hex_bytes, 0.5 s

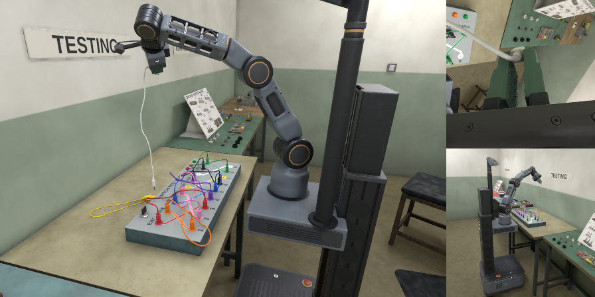R -226 59 965, -10 68 73, -34 -71 62, 11. Base. Camera 532, 1 34 94, 100 -2 0

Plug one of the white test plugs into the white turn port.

800800800800800800FFF800800800
